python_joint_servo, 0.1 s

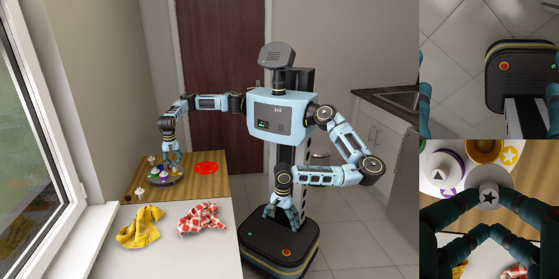R joints 90 72 -91 103 90 -89 -109, 460 -360 839, 0 0 -100, -76 65 0, 12, tips 19 -14 130, 19 14 131, -19 7 128, -19 -6 128. L joints 42 53 -60 119 -119 93 -33, 390 198 718, 0 0 -100, 0 -100 0, 112, tips 19 66 131, 19 -66 131, -19 -66 131, -19 66 131. Torso joints 577. Base. Camera 1186 568 1493, -67 -61 -42, -65 76 -8
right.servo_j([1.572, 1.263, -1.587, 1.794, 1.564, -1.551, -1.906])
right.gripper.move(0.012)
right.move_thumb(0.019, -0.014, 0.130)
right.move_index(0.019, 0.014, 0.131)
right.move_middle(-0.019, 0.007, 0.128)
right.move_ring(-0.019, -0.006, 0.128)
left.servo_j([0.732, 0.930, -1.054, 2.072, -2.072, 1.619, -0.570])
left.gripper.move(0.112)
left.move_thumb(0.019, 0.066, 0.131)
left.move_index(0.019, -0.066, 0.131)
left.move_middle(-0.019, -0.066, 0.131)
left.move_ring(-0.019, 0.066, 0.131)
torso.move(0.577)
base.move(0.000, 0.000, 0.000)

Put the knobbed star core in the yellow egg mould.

right.servo_j([1.561, 1.354, -1.581, 1.830, 1.563, -1.552, -2.133])
right.gripper.move(0.000)
right.move_thumb(0.019, -0.006, 0.127)
right.move_index(0.019, 0.001, 0.126)
right.move_middle(-0.019, 0.002, 0.126)
right.move_ring(-0.019, -0.001, 0.126)
left.servo_j([0.732, 0.929, -1.054, 2.071, -2.072, 1.619, -0.570])
